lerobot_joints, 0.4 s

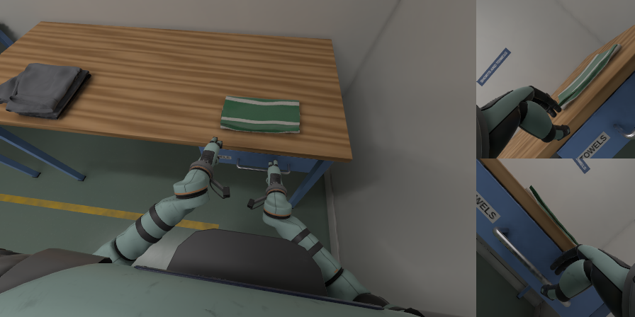R joints 4 8 -42 90 -48 -51 90, 435 -59 729, 53 0 -85, 85 1 53, 29, tips 12 18 104, 18 60 105, 3 60 105. L joints 0 22 -36 122 -18 -63 70, 424 128 847, 53 -2 -85, -85 3 -53, 26, tips 12 -20 105, 18 -59 105, 3 -59 105. Torso joints 273. Base. Head 8 55. Camera 109 11 1384, 49 8 -87, 14 -99 -1
{"right_j1.pos": 3.8, "right_j2.pos": 8.2, "right_j3.pos": -42.0, "right_j4.pos": 90.3, "right_j5.pos": -47.7, "right_j6.pos": -50.9, "right_j7.pos": 89.9, "right_grip.pos": 36, "right_thumb_x.pos": 12.2, "right_thumb_y.pos": 18.5, "right_thumb_z.pos": 104.4, "right_index_x.pos": 17.6, "right_index_y.pos": 60.0, "right_index_z.pos": 105.0, "right_middle_x.pos": 3.5, "right_middle_y.pos": 60.4, "right_middle_z.pos": 105.2, "left_j1.pos": 0.3, "left_j2.pos": 21.9, "left_j3.pos": -36.4, "left_j4.pos": 122.1, "left_j5.pos": -18.4, "left_j6.pos": -62.5, "left_j7.pos": 69.6, "left_grip.pos": 32, "left_thumb_x.pos": 12.4, "left_thumb_y.pos": -20.1, "left_thumb_z.pos": 104.5, "left_index_x.pos": 17.6, "left_index_y.pos": -58.5, "left_index_z.pos": 105.2, "left_middle_x.pos": 3.2, "left_middle_y.pos": -58.6, "left_middle_z.pos": 105.0, "t1.pos": 273.2, "forward.pos": 0.0, "left.pos": 0.0, "turn_left.pos": 0.0, "pan.pos": 8.0, "tilt.pos": 55.1}

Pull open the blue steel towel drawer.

{"right_j1.pos": 5.8, "right_j2.pos": 7.4, "right_j3.pos": -41.6, "right_j4.pos": 85.0, "right_j5.pos": -50.5, "right_j6.pos": -48.8, "right_j7.pos": 93.4, "right_grip.pos": 34, "right_thumb_x.pos": 13.2, "right_thumb_y.pos": 19.5, "right_thumb_z.pos": 104.4, "right_index_x.pos": 17.6, "right_index_y.pos": 61.2, "right_index_z.pos": 105.0, "right_middle_x.pos": 3.5, "right_middle_y.pos": 59.6, "right_middle_z.pos": 105.1, "left_j1.pos": 0.3, "left_j2.pos": 21.9, "left_j3.pos": -36.4, "left_j4.pos": 122.1, "left_j5.pos": -18.4, "left_j6.pos": -62.5, "left_j7.pos": 69.6, "left_grip.pos": 32, "left_thumb_x.pos": 12.6, "left_thumb_y.pos": -20.7, "left_thumb_z.pos": 104.5, "left_index_x.pos": 17.6, "left_index_y.pos": -58.6, "left_index_z.pos": 105.1, "left_middle_x.pos": 3.3, "left_middle_y.pos": -58.0, "left_middle_z.pos": 105.0, "t1.pos": 273.2, "forward.pos": -0.2, "left.pos": 0.0, "turn_left.pos": 0.0, "pan.pos": 8.1, "tilt.pos": 55.1}
